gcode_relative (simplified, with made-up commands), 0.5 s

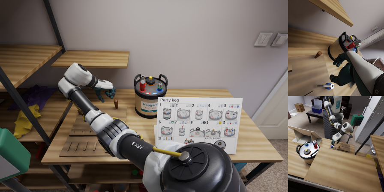R 537 -453 209, -7 -1 -100, -20 -98 2, 34, tips 15 22 125, 24 71 125, 7 71 125, -10 40 66, -22 39 60. Base. Head -56 38. Camera 54 -76 700, 42 -65 -63, -83 -56 2

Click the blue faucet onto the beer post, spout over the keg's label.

G91 G1 X-0.6 Y-0.1 Z0.3
M100 (base) -2.8 2.8 -8.8
